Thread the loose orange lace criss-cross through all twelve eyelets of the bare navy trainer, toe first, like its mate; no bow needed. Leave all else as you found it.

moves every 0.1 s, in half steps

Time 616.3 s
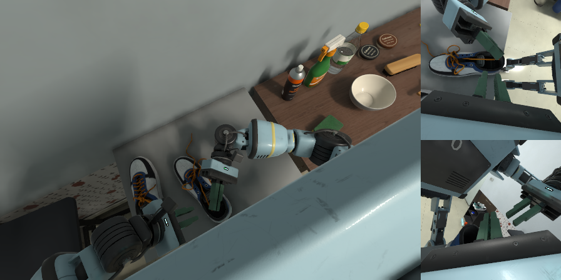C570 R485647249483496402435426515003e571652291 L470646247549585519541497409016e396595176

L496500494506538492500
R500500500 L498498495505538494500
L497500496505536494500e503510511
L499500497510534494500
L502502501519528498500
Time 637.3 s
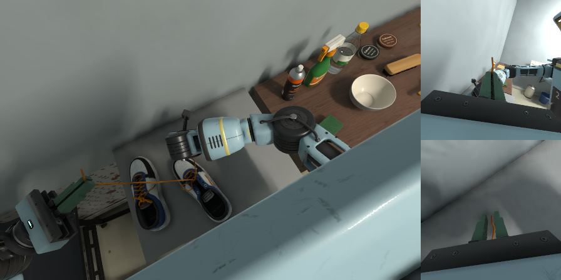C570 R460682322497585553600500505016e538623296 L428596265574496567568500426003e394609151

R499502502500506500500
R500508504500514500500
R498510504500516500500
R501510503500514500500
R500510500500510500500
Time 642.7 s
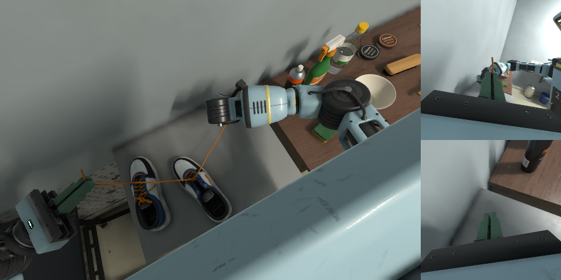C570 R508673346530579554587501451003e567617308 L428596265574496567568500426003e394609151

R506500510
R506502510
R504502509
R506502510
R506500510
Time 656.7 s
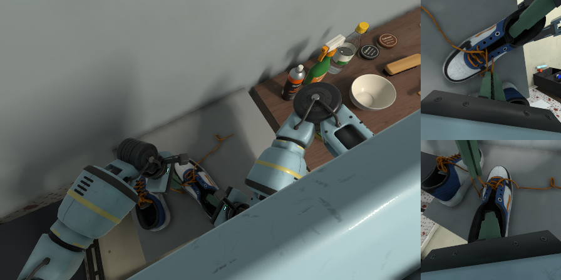C570 R480666259440572535552501586000e551613305 L454663269519596478491479403003e416592212

L504506500
L505508498
L505506498
L507504499
hold
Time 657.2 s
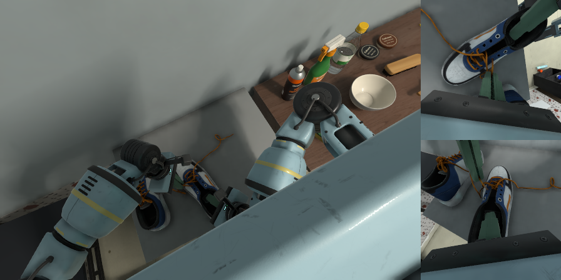C570 R480666259440572535552501586000e551613305 L455664269519596478491479403003e416592212

hold
L500500500
hold
hold
L504504500499502493500
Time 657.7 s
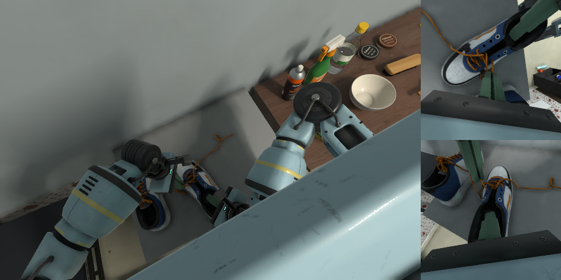C570 R480666259440572535552501586000e551613305 L455664269519596478491479403003e416593212

L511508501499504484500
L511510501501504480500
L511508501503504481500e494516495
L511506501502502483500
L509504500501500485500
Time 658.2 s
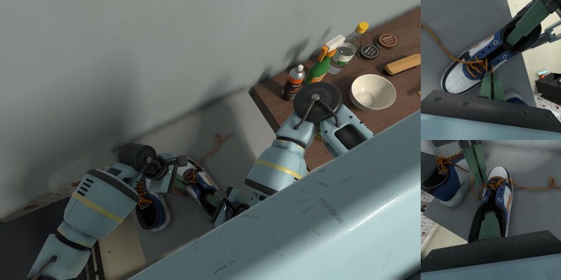C570 R480666259440572535552501586000e551613305 L459667269534591478485482403003e415597211

L505502498
hold
hold
hold
hold
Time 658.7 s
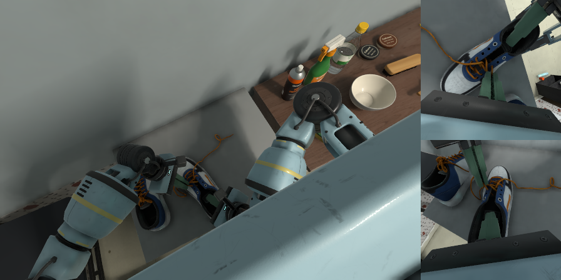C570 R480666259440572535552501586000e551613305 L459667269536591478484483403003e414598210

hold
hold
R510490489502494501500 L496500503501506494500
R517482480502490501500e503486504 L494500504502514488500
R520490479e498490504 L495502504503518486500
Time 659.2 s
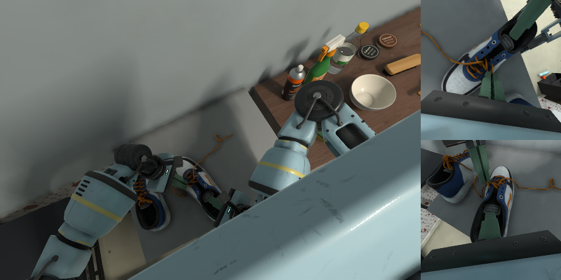C570 R482664256439572533548500588000e551612305 L458667269539589476477484404003e414600210

R515504483 L497504505503520486500
R507520490 L498506504501512489500
R502528496 L499500502500506496500
R495524504 L502500501501506494500
R491516513 L506500501500510491500
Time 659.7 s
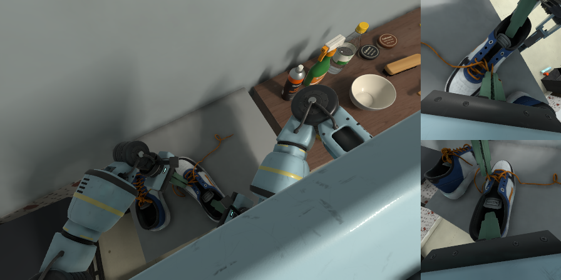C570 R483668255438571533548500588000e550614305 L458667270544586473467488406003e416603212

R488510519498500499500 L507502499499508493500
R488498519 L506500501
R490494511 L504500500
R495496504
hold
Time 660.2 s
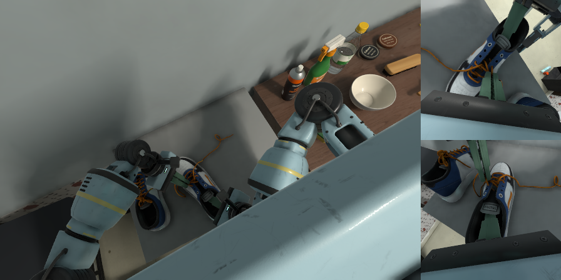C570 R481668258439572533548501588000e552614305 L459668270545584471463488408003e416605212

L500500500
hold
hold
L501498498499494502500
L504498497499488506500
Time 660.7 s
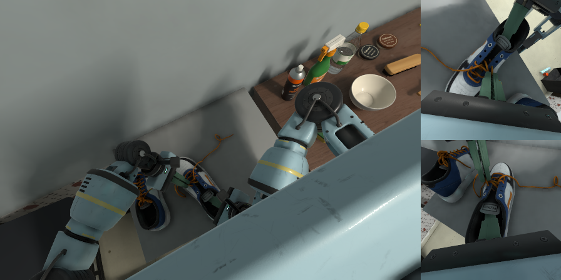C570 R481668258439572533548501588000e552613306 L460667269545585472466488407003e416604212

L504498497500484509500
L504498497498484508500
L504498497498484508500
L504498497498484508500
R497494501 L501500498499490506500
